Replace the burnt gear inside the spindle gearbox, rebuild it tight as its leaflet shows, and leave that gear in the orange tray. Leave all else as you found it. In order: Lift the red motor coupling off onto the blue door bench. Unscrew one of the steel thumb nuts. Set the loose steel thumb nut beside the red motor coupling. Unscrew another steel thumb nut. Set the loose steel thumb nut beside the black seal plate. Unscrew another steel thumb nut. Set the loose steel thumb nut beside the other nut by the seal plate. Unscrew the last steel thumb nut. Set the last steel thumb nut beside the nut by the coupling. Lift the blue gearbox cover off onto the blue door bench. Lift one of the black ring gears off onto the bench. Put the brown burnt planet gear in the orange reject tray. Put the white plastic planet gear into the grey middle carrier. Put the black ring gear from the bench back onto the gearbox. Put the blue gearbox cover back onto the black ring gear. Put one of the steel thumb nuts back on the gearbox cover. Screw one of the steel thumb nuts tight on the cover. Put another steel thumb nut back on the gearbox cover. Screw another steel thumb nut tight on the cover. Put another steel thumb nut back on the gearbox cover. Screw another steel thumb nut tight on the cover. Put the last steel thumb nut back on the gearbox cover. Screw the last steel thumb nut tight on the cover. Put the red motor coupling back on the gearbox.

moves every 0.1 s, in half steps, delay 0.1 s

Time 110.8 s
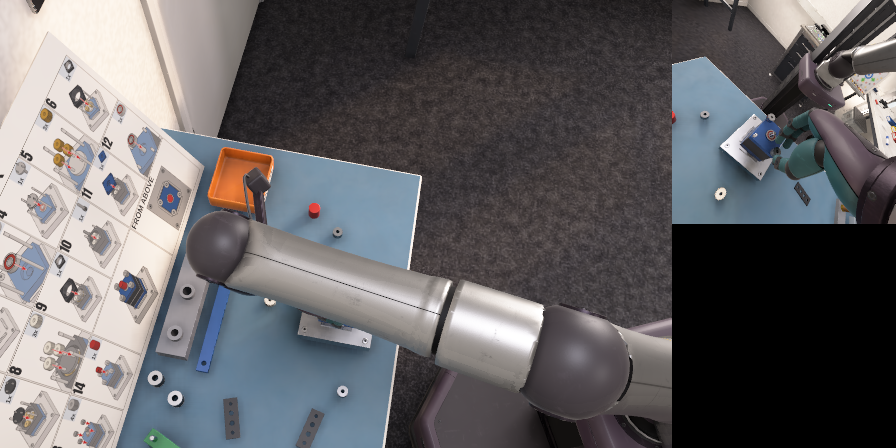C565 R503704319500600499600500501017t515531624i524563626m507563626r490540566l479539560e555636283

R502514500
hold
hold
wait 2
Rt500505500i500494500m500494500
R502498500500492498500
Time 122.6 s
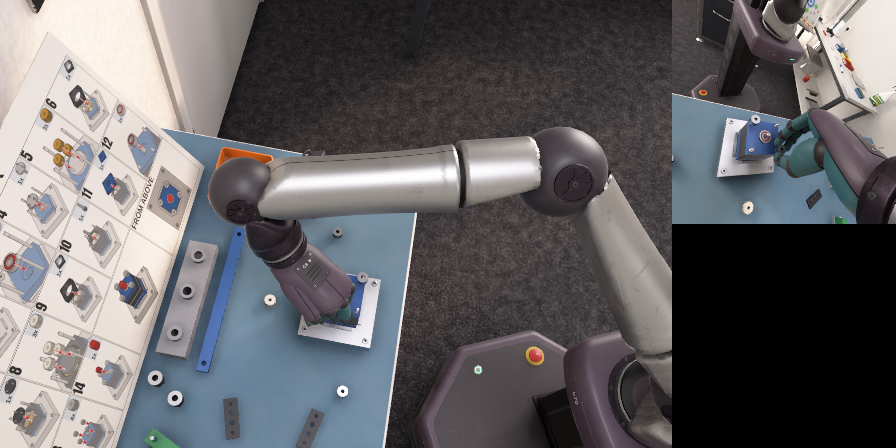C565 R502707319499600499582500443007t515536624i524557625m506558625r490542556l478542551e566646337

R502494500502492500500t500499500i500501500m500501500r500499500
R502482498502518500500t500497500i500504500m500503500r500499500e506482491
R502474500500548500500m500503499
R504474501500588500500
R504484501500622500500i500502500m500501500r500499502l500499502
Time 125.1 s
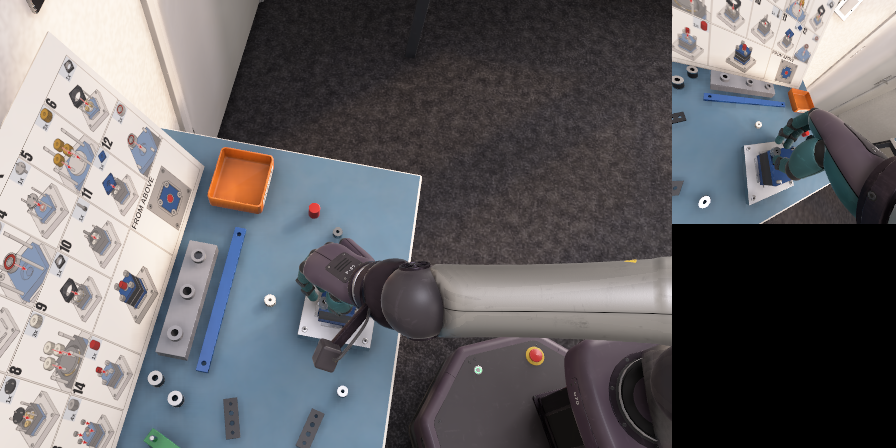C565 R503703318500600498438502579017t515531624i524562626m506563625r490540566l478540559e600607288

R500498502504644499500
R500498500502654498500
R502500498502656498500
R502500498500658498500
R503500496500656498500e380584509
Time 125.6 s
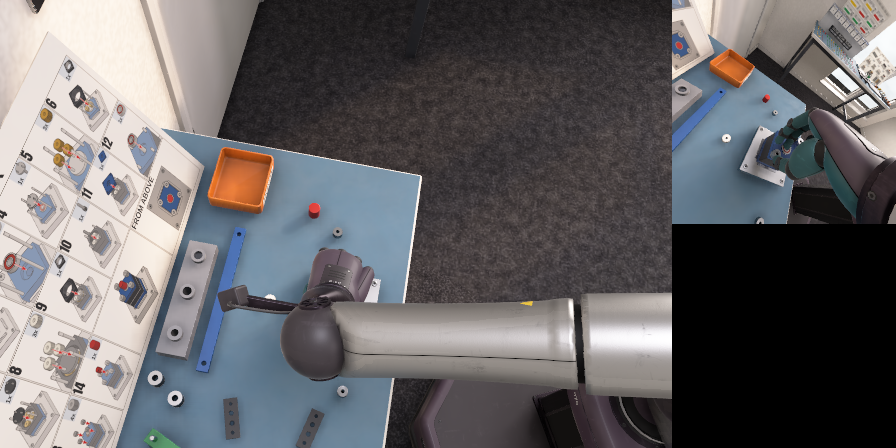C565 R502702319499600500536501593017t515531624i524562626m506563625r490540566l478540559e579616282

R503500496498656498500
R502506498496648497500
R502516500496626497500
R502526500496594497500
R502522498496556497500
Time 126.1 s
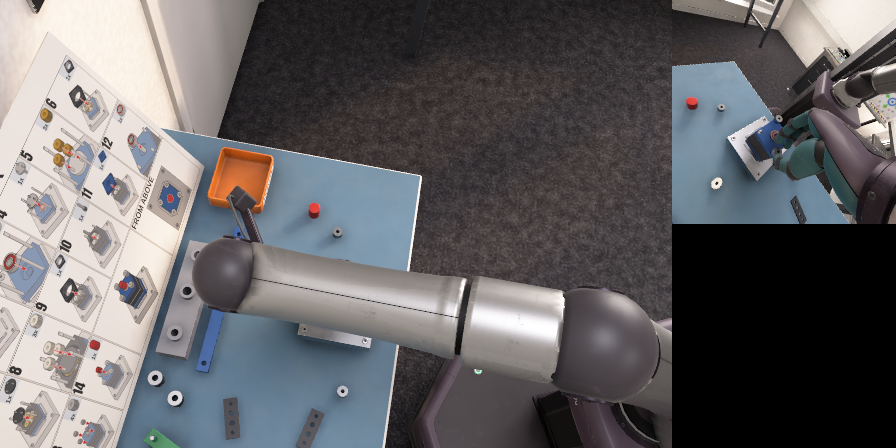C565 R502704319499600501598501518017t515531624i524562626m506563625r490540566l478540559e559631285

hold
hold
hold
R502500500500500500500
Rt500502500i500497500m500499500
Rt500505500i500494500m500496500
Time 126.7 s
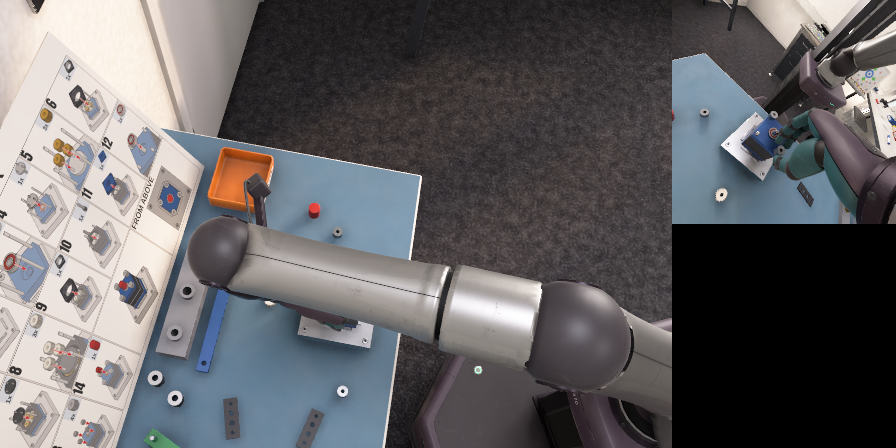C565 R503706318500600500600500500017t515531624i524562626m506563625r490540566l478540559e556635288

R502498500500498500500
R502498500500464500500t500505500i500494500m500496500
R502500500500418502500t500499500i499494500m500496501
R502500498500376502500t501503499i499498499m501500500
R504500499500356500500t501507498i499497498m500498499r500500499l501500499e577430460
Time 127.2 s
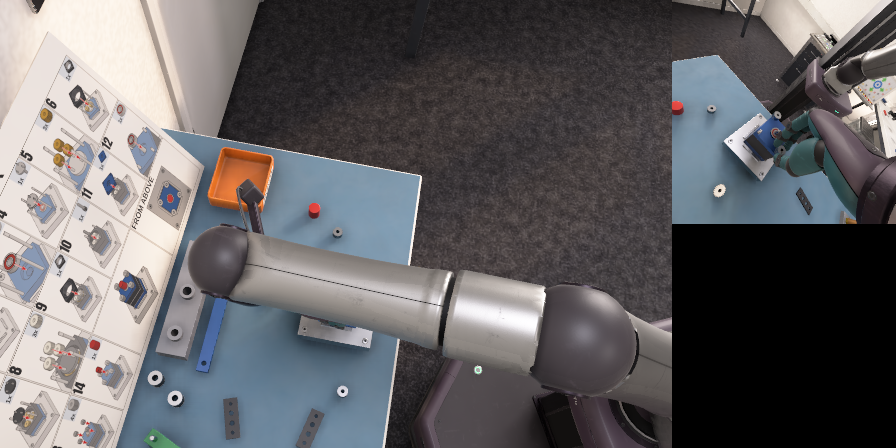C565 R502706319500600500599500517008t515534625i524556626m506559625r490540566l478540559e557633286

R502498498502346500500t501511497i499497498m500498498r500500497l501500497
R502498498502344500500
R504496499502344500500t500510497i499496499m500497499r500500497
R504498499502344500500r500500497l500500498
R504498499502344500500l500500498
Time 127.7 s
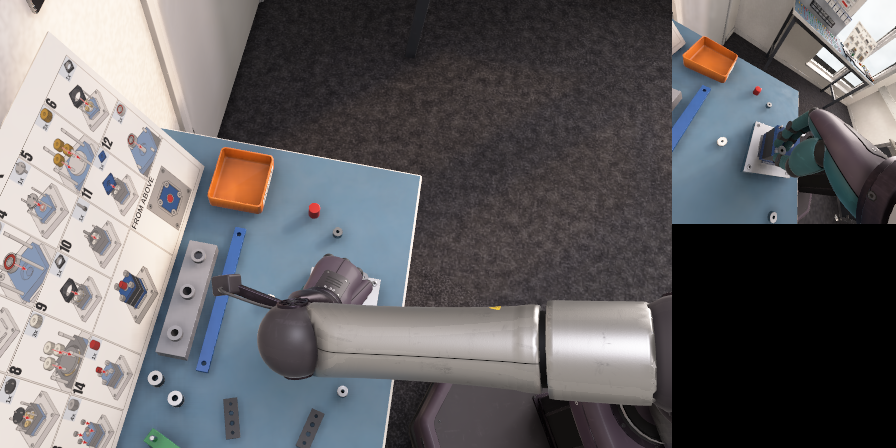C565 R503706318500600499534501594008t516535625i524556626m506558625r490540563l479540556e576618281

R506498499502344500500t499509497r500500497l500501498
R506498501502358502500
R506498501502380502500m500497498r500501497l500501498
R506498501502400502500
R504498503500410502500
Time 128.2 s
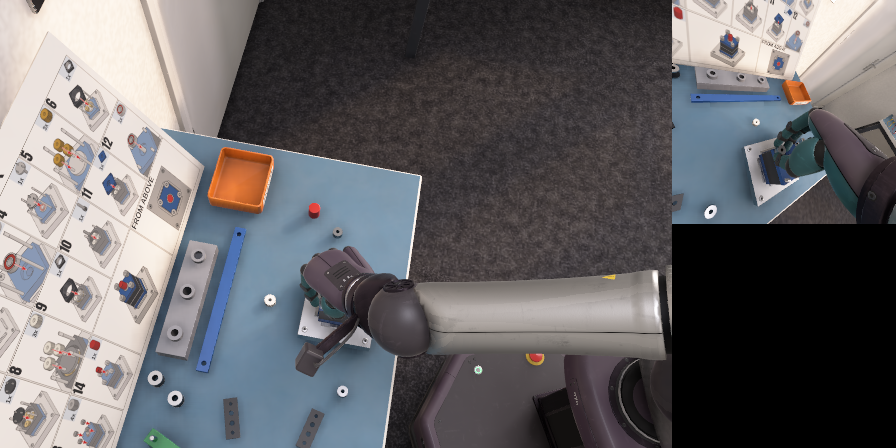C565 R503706318501600499437501577007t515536624i524557626m506559625r490540559l479541554e597608287

R504498503500416502500i499494498m500496498r500501498l500501498
R503498505500420502500
R503498505500424502500e520504573
R503498505500424502500t500507498m500495498r500501499
R503498505498418502500
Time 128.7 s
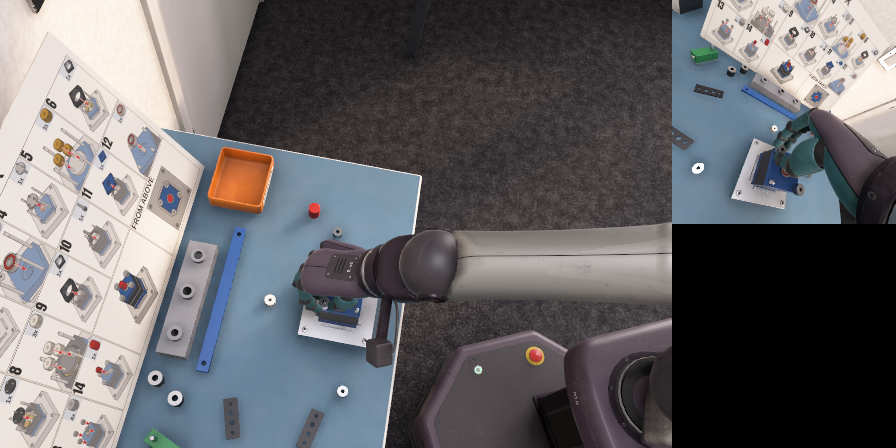C565 R503707318501600500404501528007t515536624i525556626m506559625r490542557l478542551e603607297

R501498504498412502500
R501498504497406504500
R502496502497390504500
R502496502496370501500e475576656
R499496504496354501500
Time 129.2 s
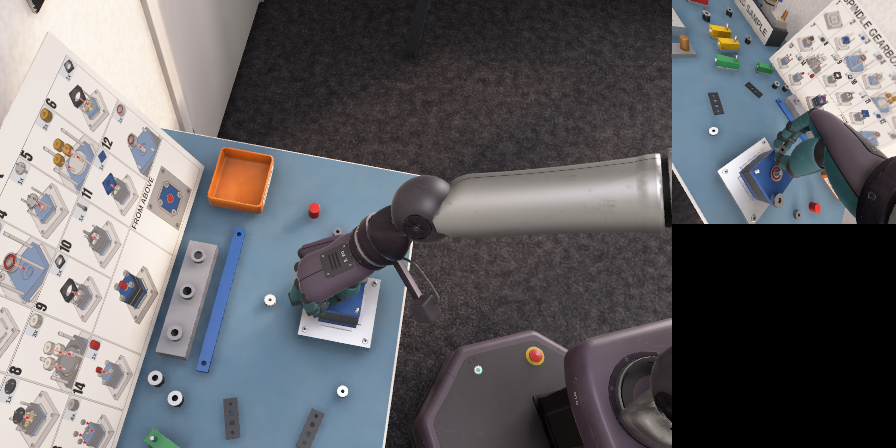C565 R503707318501600501406501465007t514536624i525556626m506559625r490542556l478542551e604612318

R499496504496348501500
R501496504498346502500
R499498504498346500500
R500498502498346500500
R500498502498346498500
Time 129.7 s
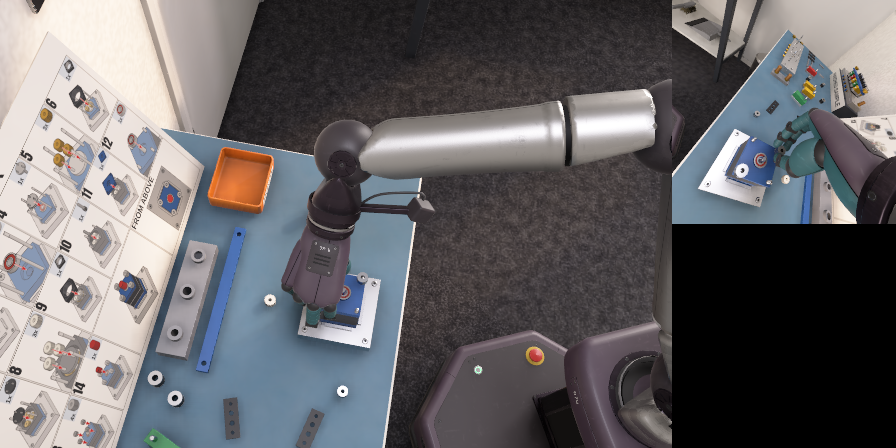C565 R503706319499600501484501401007t515535624i524555626m506558625r490542556l478542551e589633343

R500498500500346498500
R500498500500348498500
R500498498500382498500e421530446
R502496498501428496500t500507498i499496499m500497499
R502496498502468498500t500503499i499499499m500499499e478494469
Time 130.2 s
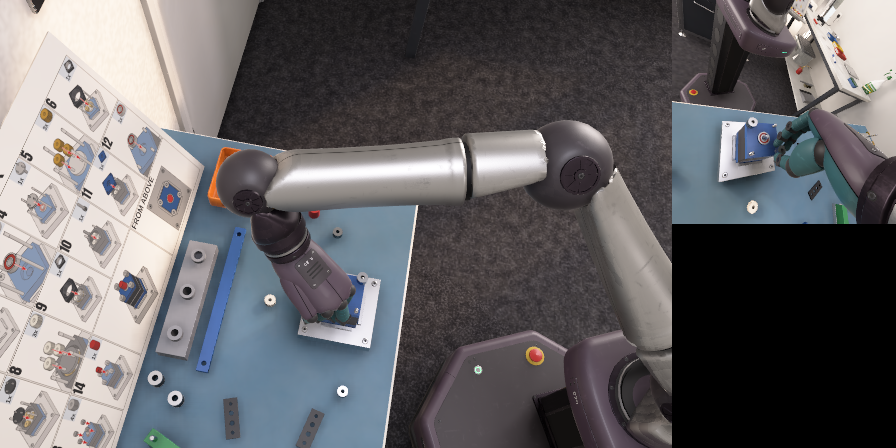C565 R503706319499600499578500438007t515535624i525556626m506559625r490542556l478542551e566647338

R502494498502488498500t500499500i500501500m500501500
R502484498502512500500t500497500i500503500m500503500e503482486
R502474498500540500500t500496500i500504500m500504500
R502474500500580500500
R504484501500616500500t500499500i500505500m500501500r500499501l500499501
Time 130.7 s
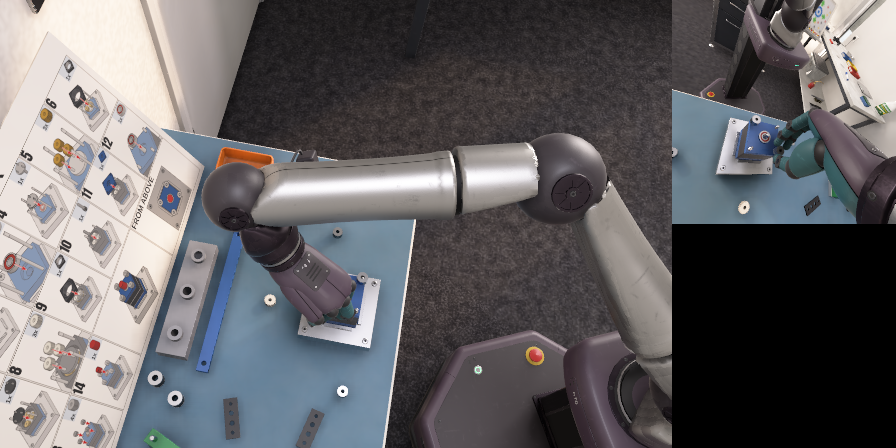C565 R503705319500600500582500443013t514532624i525558626m507561625r490542556l478542551e565645334

R502492500500642500500r500497503l500500503
R502494498498654500500i500502500r500498506l500499504
R502496498498658500500i499500500l501497504
R502496498498658502500l501498505
R502498498500658502500m500500501r500500502l500500503
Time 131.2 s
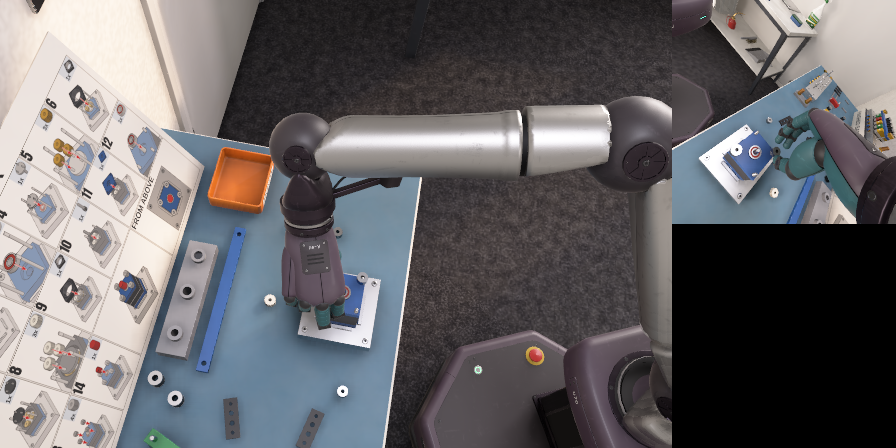C565 R502703319500600501504501400016t514531624i524563626m507563625r490540561l478540555e583632338

R504500501500658502500r500500502l500500503
R504500501500658502500r500500502
R504500503500654502500r500500502
R504500501500638502500r500500502
R504498501502614502500
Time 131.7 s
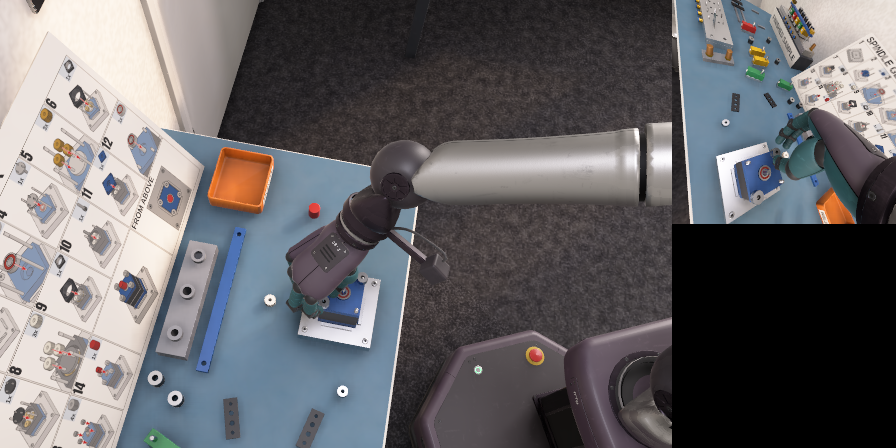C565 R503703318502600500412501452016t514531624i524563626m507563626r490540564l478539559e602613319

R504496501501594504500
R502496500501584504500
R502496500502580502500
R500496498502578502500
R500496500502576502500
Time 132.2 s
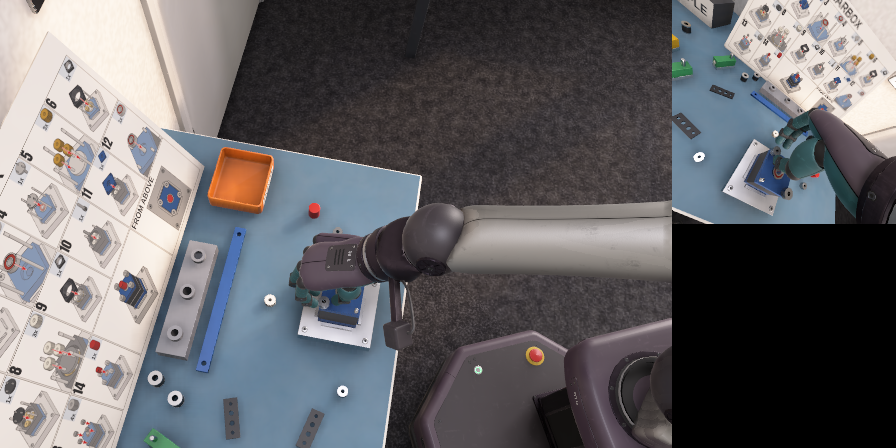C565 R503703319501600499402501521016t514531624i524563626m507563626r490540566l478539559e605607298

R500496500502576500500
R500496502502586500500
R500496502502600500500
R500496502504614501500
R500498502504630501500e417526467
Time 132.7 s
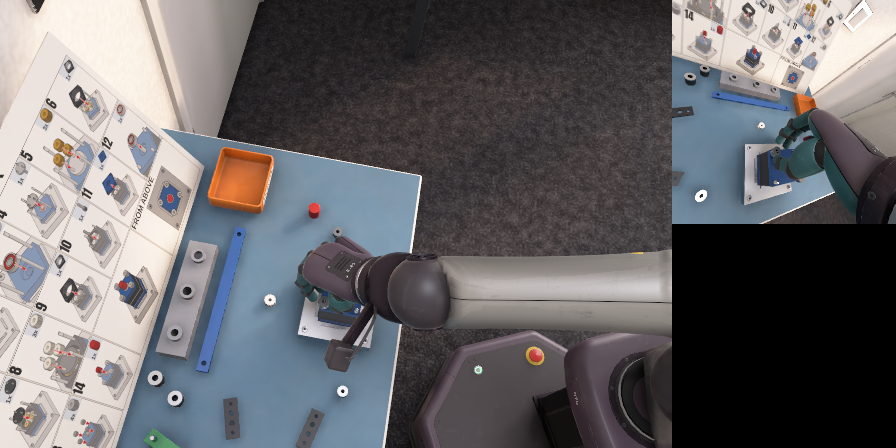C565 R503703318501600498430502571016t514531624i524563626m507563626r490540566l478539559e600607289

R500498502504642499500
R502498502502652498500
R502500498502656498500
R503500496500656498500
R503500496500656498500
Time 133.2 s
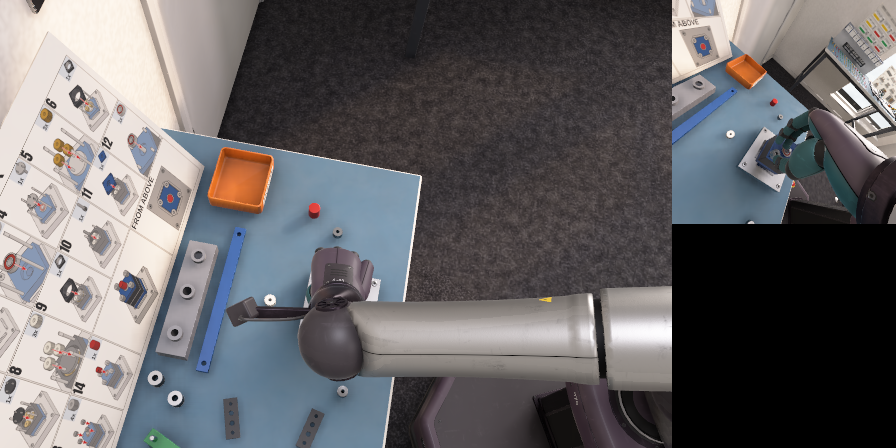C565 R502702319499600499521501598016t514531624i524563626m507563626r490540566l478539559e581615282

R503500496498656498500e387584523
R502504498498652498500
R502514498496630497500
R502524500496602497500
R502524498496562497500
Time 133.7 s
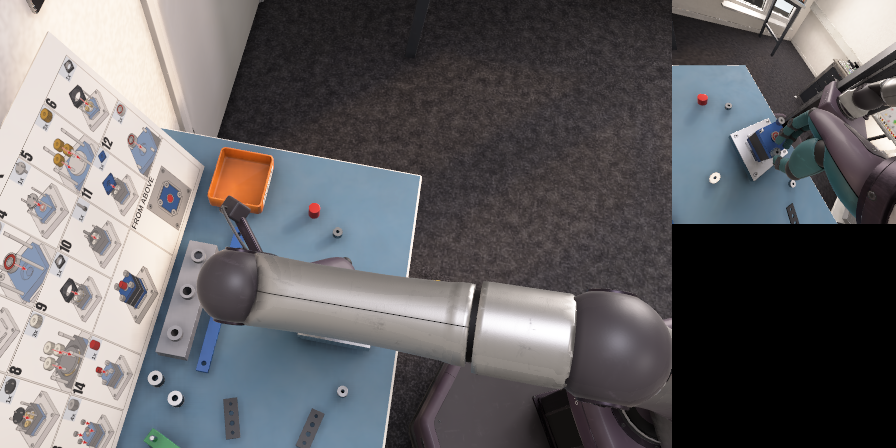C565 R503703319499600501596501528016t514531624i524563626m507563626r490540566l478539559e560630285

R502514500498532498500
hold
R502500500
hold
hold
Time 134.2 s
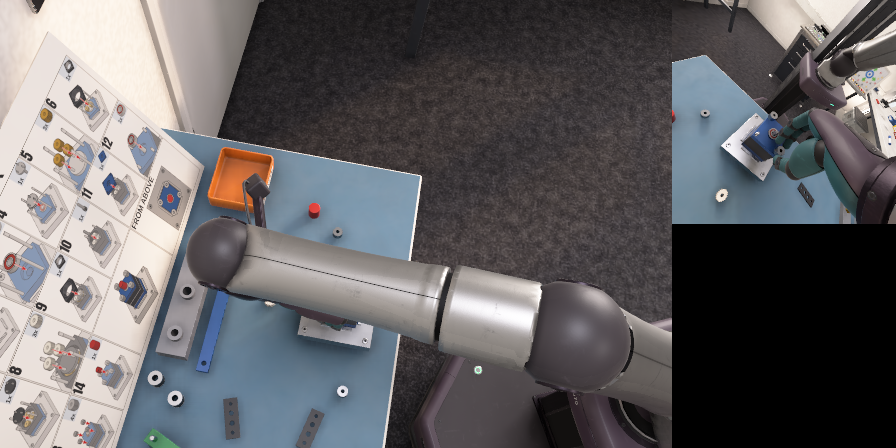C565 R503706319500600500600500500016t514531624i524563626m507563626r490540566l478539559e556635288

hold
hold
R502500498
R502500498500500502500
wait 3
Rt501505500i500494500m500494500
hold
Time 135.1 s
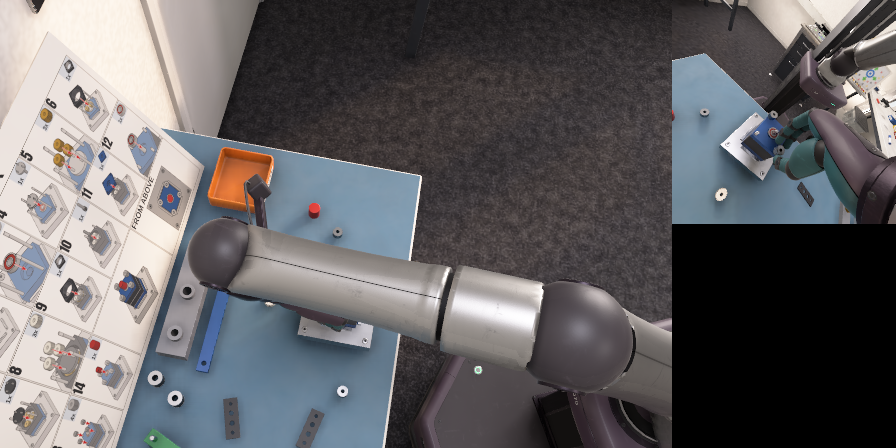C565 R503706318500600500600500500016t514531624i524563626m507563626r490540566l478539559e556634288

Ri500494500m500494500
Rt500499499i500498499m500494499
Rt500504499i500496499m500498499
Rt501509498i499495498m499497498r500501498l500500499
R502500500500492500500t501511497i499494498m499497497r500500497l501500497
R502500500500452500500i499495498m500496498
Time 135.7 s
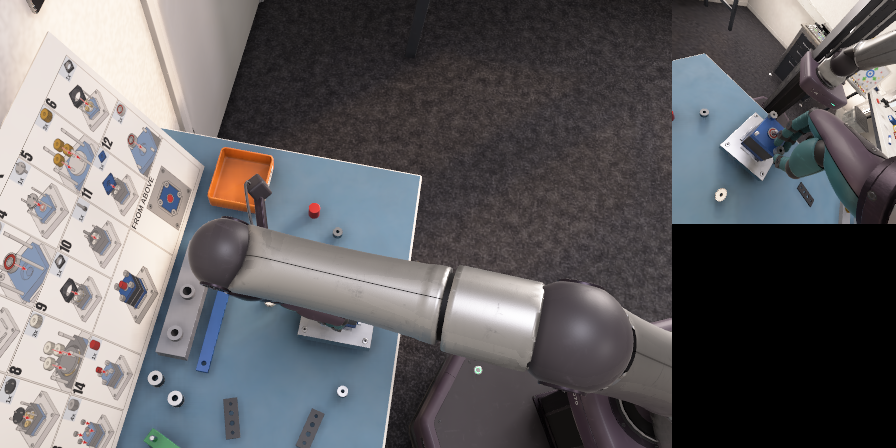C565 R503706318500600500600500500009t515534625i524558626m507557626r490540565l478539559e556634288

R502500500500404500500r500500497
R502498498500368500500t502508498r500500497l501501498e561442461
R504498501500352500500t501508498l500501498
R502498500500346500500t500509498i499495499r500500497l500500498
R502498500502344500500l500500498
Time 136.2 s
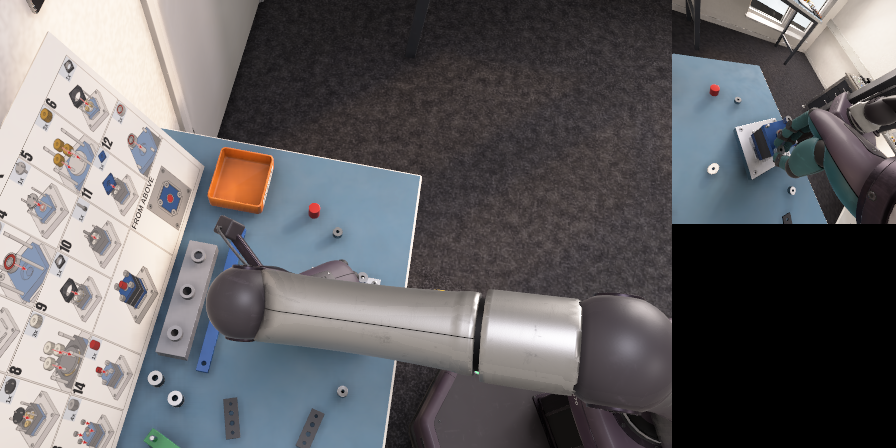C565 R503706318499600499581501559007t516535624i524557625m507556625r491540561l479540555e564626282

R502498498502344500500r499501497l500501498
R502500498502344500500l500501498
R502500498502344500500
R502500498502348500500
R504500499502366502500r500501499l500501499
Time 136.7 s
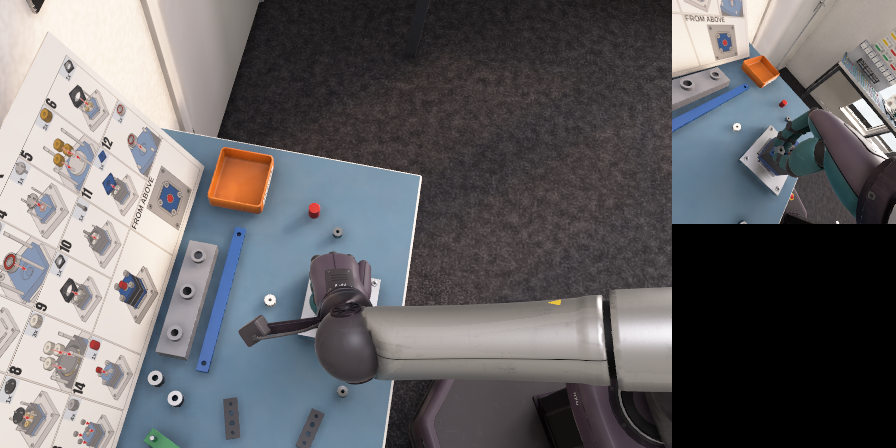C565 R503706318500600499483501599007t516535625i525557626m507556625r490541557l478541552e587612283

R504500499500386502500
R504500499500402502500
R502500500500412502500m499495498r500502499
R502500500500420502500i498493497m499495498
R502500502498424502500
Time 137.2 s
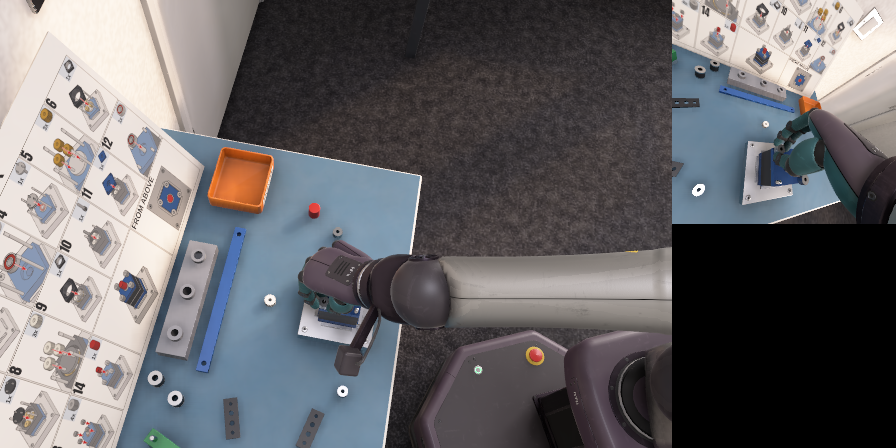C565 R503706318501600500416501554006t516536624i525558626m507557626r490542556l478542551e601607291

R502500502498426502500e517506579
R502500502498422502500
R502500500498416502500
R502498500496410501500
R502498500496400501500
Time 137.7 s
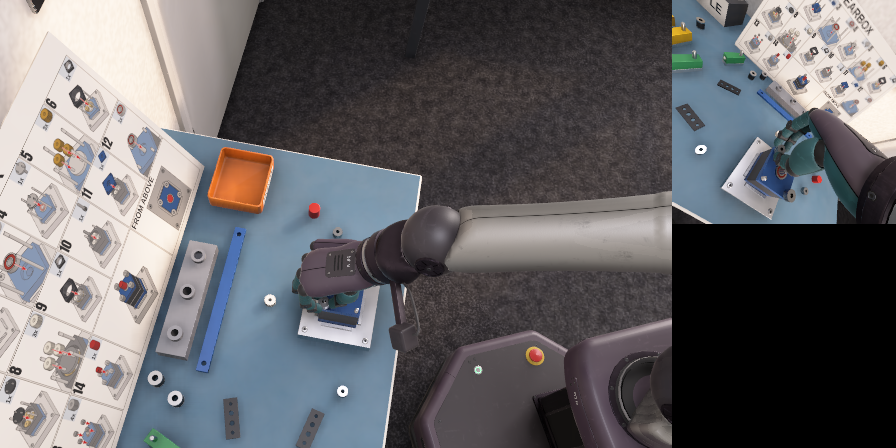C565 R503706318501600502400501501006t515536624i525558626m506557625r490543556l478542551e604608306

R502498500494382501500
R500498500494364501500
R500498500494350499500
R502498500496346499500
R502498500496344499500
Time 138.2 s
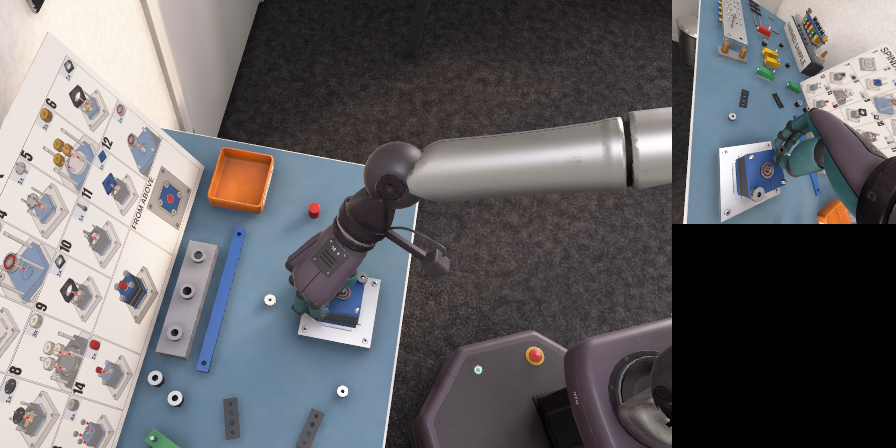C565 R503706319500600502433501426006t515535625i524556625m506556625r490543556l478542551e600621333

R502498500496346499500
R502498500496346497500
R502500500499346496500
R502500500499344496500t499509497i498495499
R502498500499358496500
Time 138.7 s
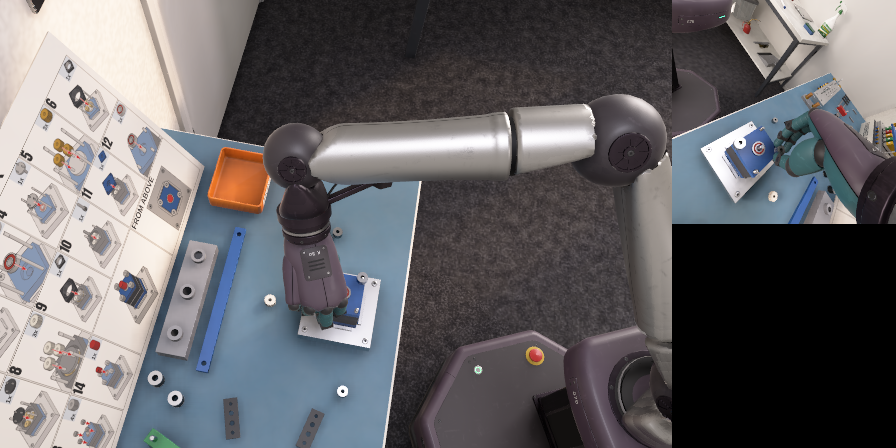C565 R503706319498600501536501407006t515535625i524557625m506556625r490543556l478542551e577641342

R502498500499402496500e436526455
R502498500499446496500t499506498i499496498m500498499
R504498501501478496500t500501500i500499500m500499500e483494474
R504494501500496498500t500498500i500501500m500501500
R504480501500524498500t500496500i500504500m500504500
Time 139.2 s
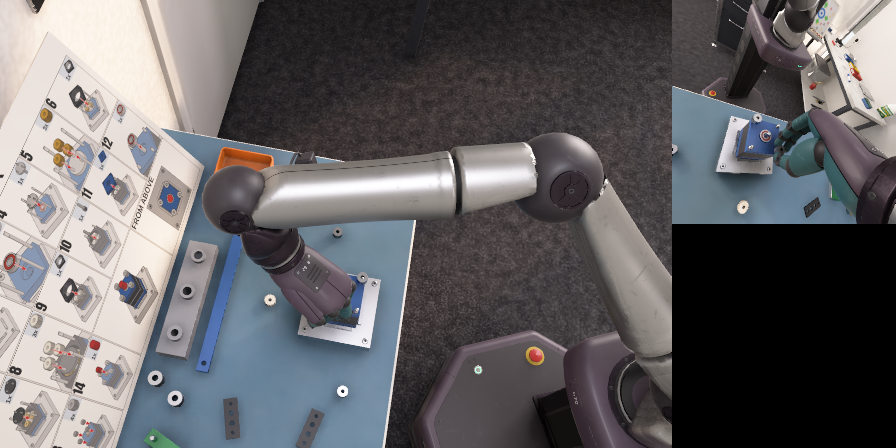C565 R502706319499600500586500449007t515535624i524558626m506557625r490543556l478542551e564646335

R504472501500556500500t500496500i500505500m500505500
R502476500500596500500t500497500i500504500
R502486500500626500500t500499500r500499502l500499502
R502494498500646500500m500501500r500498506l500499503
R502496498498654500500r500499504l501497504
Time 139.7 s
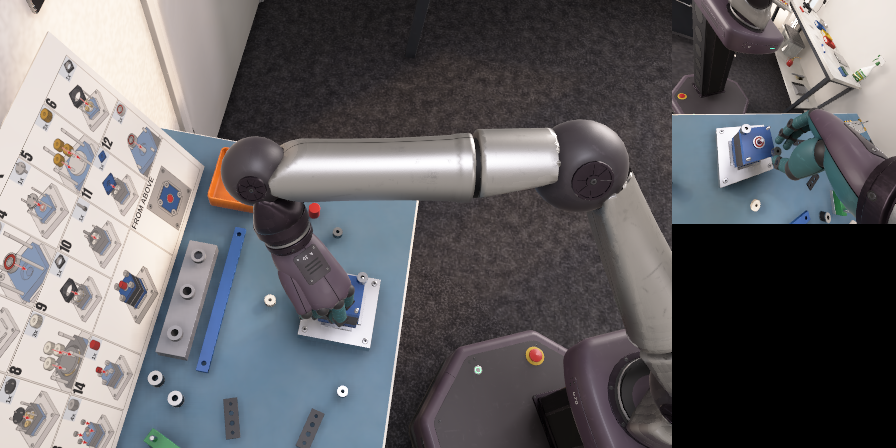C565 R502703319500600501556501417017t515531625i524563626m506562626r490543556l478541551e571641337

R502496498498658502500r500498506l501499505
R502496498498660502500i500500499r500499505
R502498498498660502500m501500500l500500503
R504500501498658502500
R504500501500656502500r500500501l500500502
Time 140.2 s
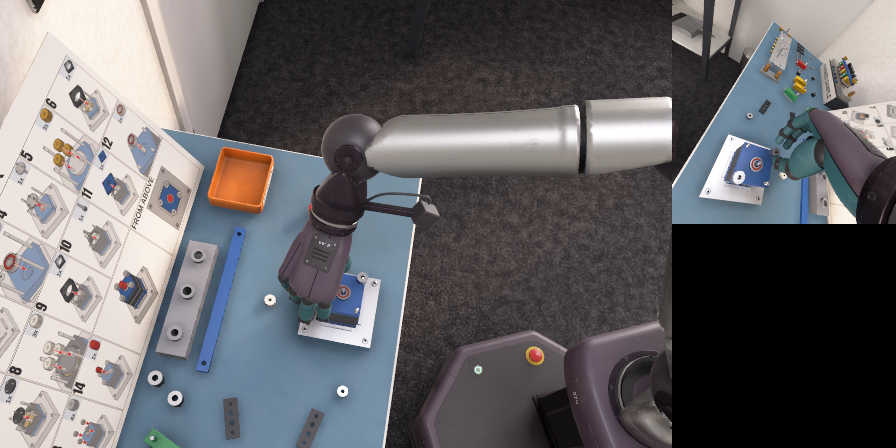C565 R502702318501600501452501412017t515531625i524563625m506562626r490540565l479539558e595622333

R504500503500648502500r500500501
R504498501502628502500
R504496501502606502500
R502496500502588502500
R500496500502582502500
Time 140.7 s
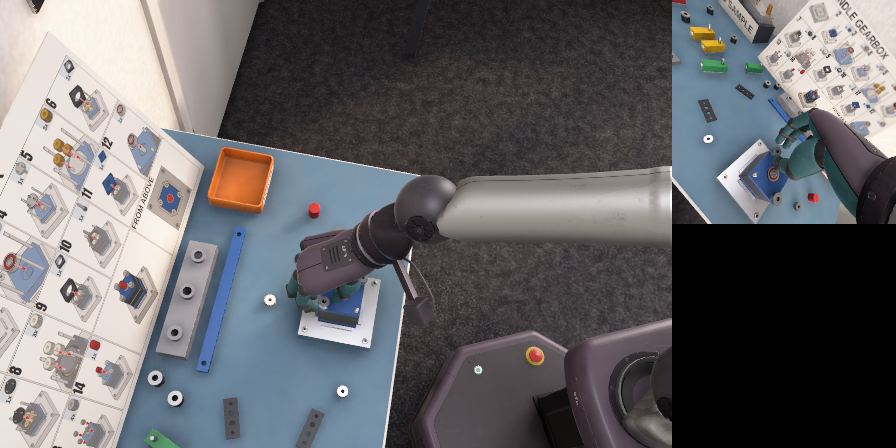C565 R503703318502600500400502491017t515531625i524563625m507562626r490540566l478539560e605609307

R500496500502578502500
R500496498502576502500
R500496500502576502500
R500496500502580500500
R500496502502592500500
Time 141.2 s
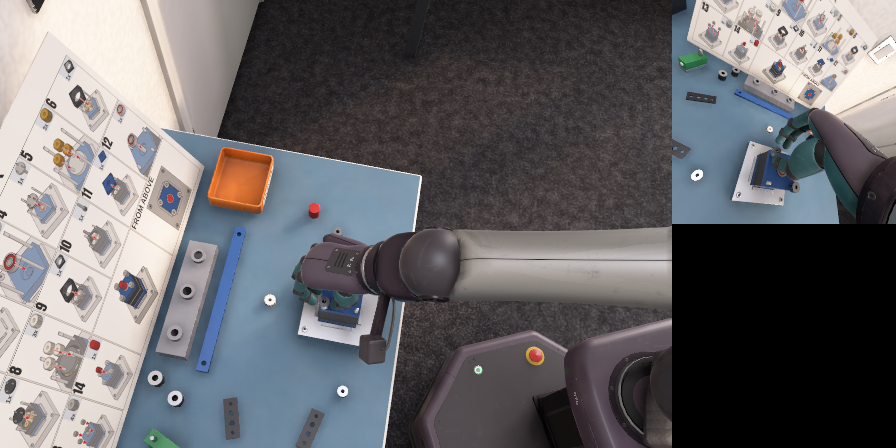C565 R503703318501600499411501545017t515531625i524563625m507562626r490540566l478539560e604607293

R500496502504604501500
R500496502504620501500
R500496502504636501500
R500498500502648498500e388544468
R502500498502654498500
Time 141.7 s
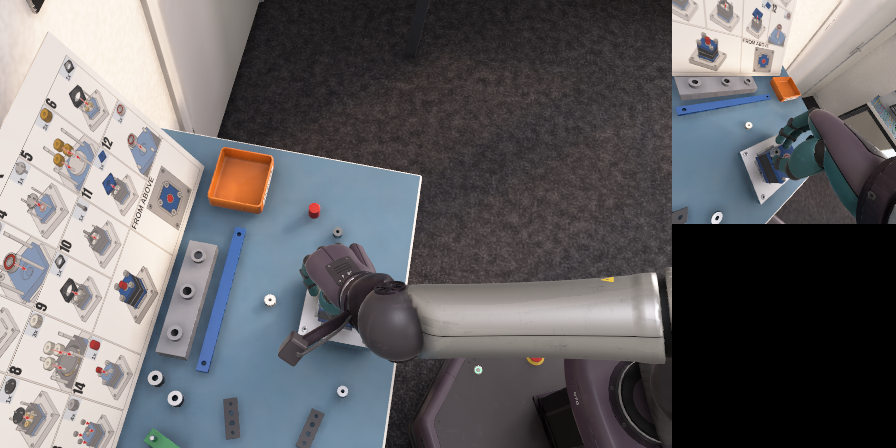C565 R503702319500600499466501594017t515531625i524563625m507562626r490540566l478539560e593609285

R502500498501656496500
R503500496501656496500
R503500496498656498500
R503502496498656498500e394584530
R502508498498644498500
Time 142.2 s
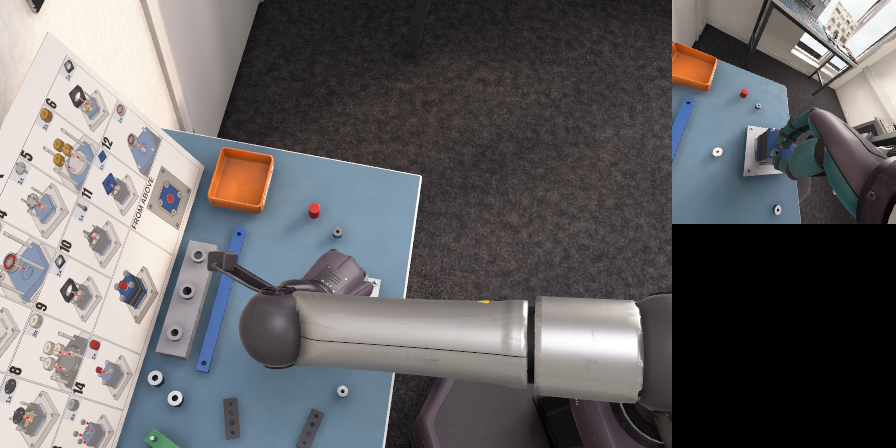C565 R502702319499600500568501573017t515531625i524563625m507562626r490540566l478539560e569622281

R502520498496620497500
R502524500496586497500
R502520498496550497500
hold
hold
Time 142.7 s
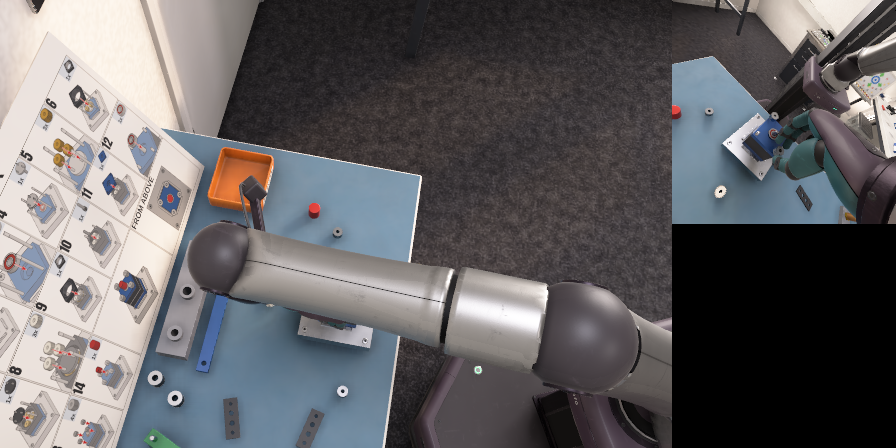C565 R502705318500600501600500504017t515531625i524563625m507562626r490540566l478539560e556634288

R502500500
hold
Rt500505500i500496500m500494500
hold
R502498500500494502500t500505500i500496500m500494500
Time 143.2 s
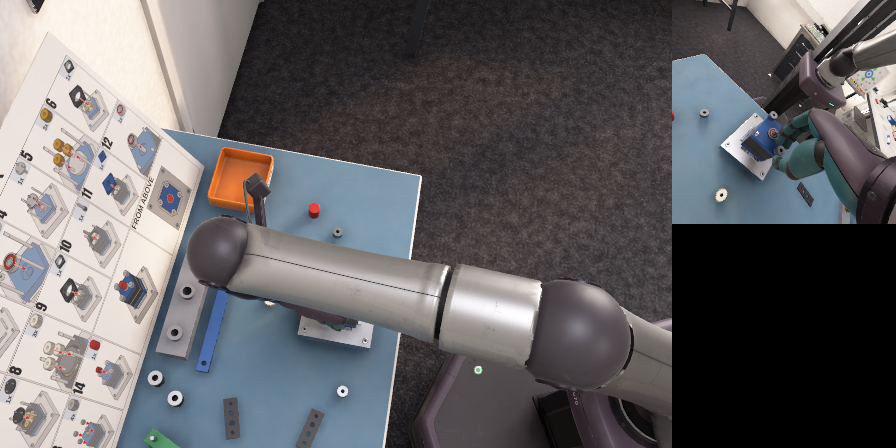C565 R503706318500600500600500500015t515531625i524562625m507561626r490540566l478539560e556635288

R502500500500456502500t500500499i500495500m500499499
R502500500500408502500
R502500498502370500500i500495500
R502498498502352500500t500506499i499500499m499496499e581428463
R502498498502344500500t500510498i499498498m499494498r500500497l501500498
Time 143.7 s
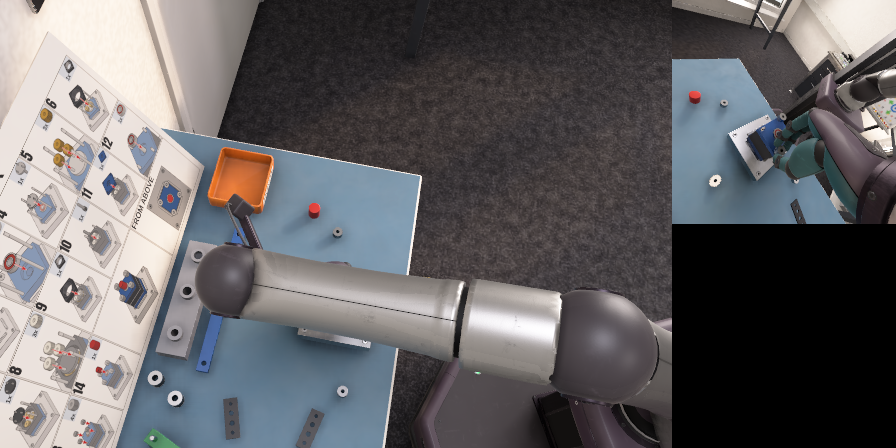C565 R503706318499600499592501539010t515533624i524557626m507558625r490540566l478539560e560630284

R502498498502342500500t500511498i499497498
R502498498502342500500r500500497l501500497
R504498501502342500500r500500497l501500497
R504498499502342500500r500500497
R504498499502346500500r500500497l500500498
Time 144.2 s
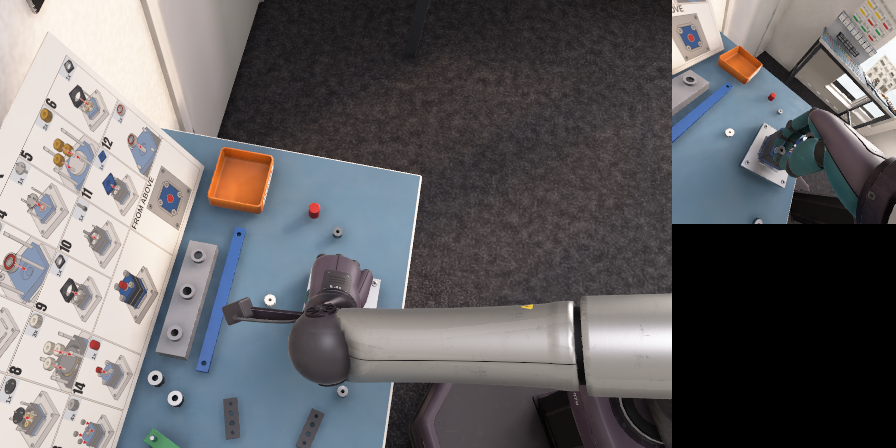C565 R503706318500600499507501600007t516535625i524557625m506556625r490540563l479539557e582614282

R504498499502364502500r500500497l500500498
R504498501502386502500
R504498501500404502500t499508497r500501497l500501498
R504498501500412502500
R504498501500418502500
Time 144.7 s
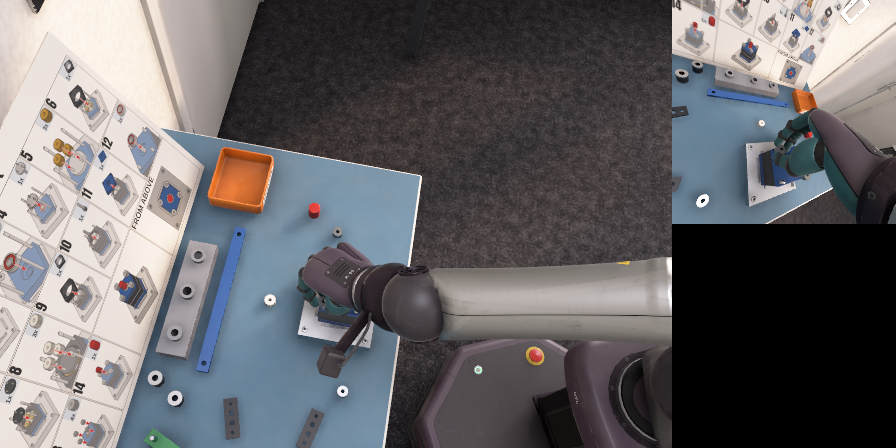C565 R503706318501600500424501565007t516536624i524558625m506557625r490540559l479540553e599608289

R504498503499422504500t499507498m500494498r499501499l500501498
R502498502500426502500
R502500502500426502500e515510587
R502500502498418502500r500501499
R502498502498410502500
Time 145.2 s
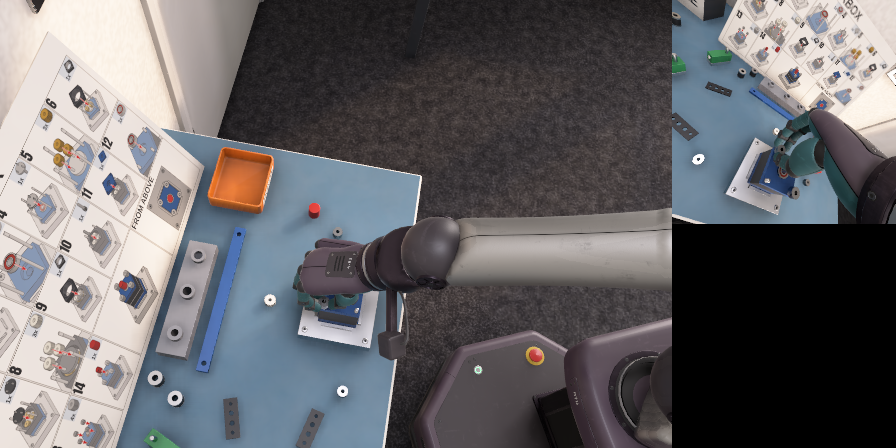C565 R503706318501600501401501515007t515536624i524558625m506557626r490542557l478541551e604608301

R502498502496402501500
R502498500496384501500
R502498500496366501500
R502496500496352501500
R502496502496346501500
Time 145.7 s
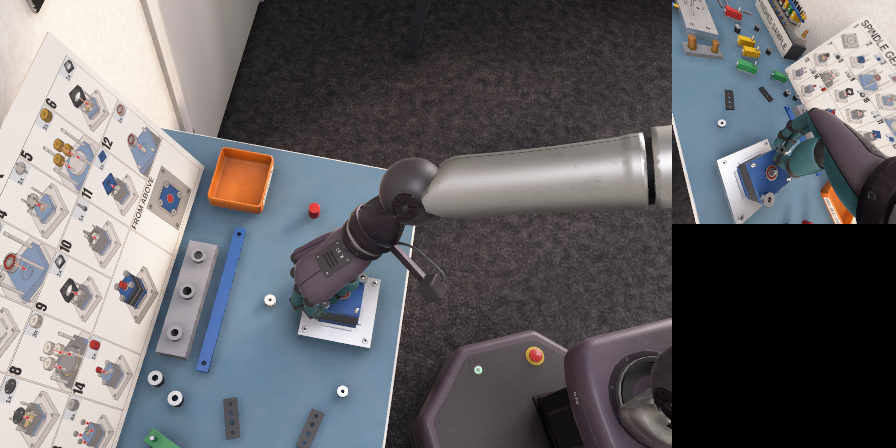C565 R503706318501600502417502445007t515535624i524557625m506557626r490542556l478541551e603616327

R502498502496344501500
R502500502498344500500
R502500502498344498500
R502500502498348498500
R502498500499366496500
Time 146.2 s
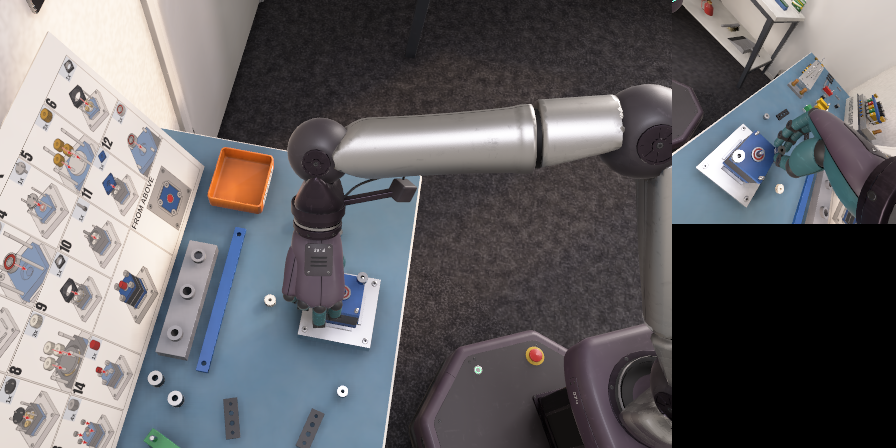C565 R503706319498600501512501401007t514535624i524557625m506557626r490542556l478541551e583637344

R502498500501390496500
R502498498500410498500
R502498498500422498500e451506451
R502494498500444498500i499498500r500501500e467488451
R502492498t501506499i499499500m500495498r500500501l500500501
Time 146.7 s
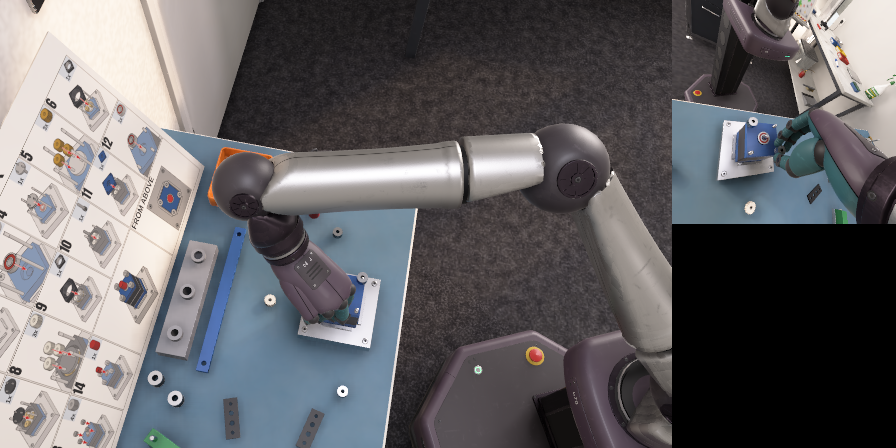C565 R503706319499600499579500439007t514535624i524557625m506557626r490542556l478541551e566647337

R502492500502488500500t501506498e493486476
R502494500i499498499r500499502l501500502e496492487
hold
hold
hold
